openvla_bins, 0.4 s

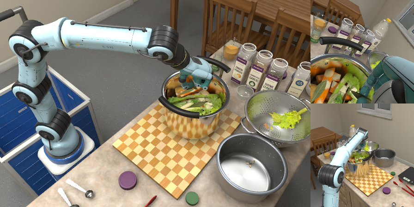R 138 -57 920, 2 66 75, 95 -23 19, 0, tips 21 45 128, 22 63 129, 8 53 77, -12 50 68, -26 48 62. Camera 888, -2 -66 -75

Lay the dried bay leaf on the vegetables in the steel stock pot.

127 133 134 128 128 128 0 128 128 128 128 128 128 128 128 128 128 128 128 128 128 128
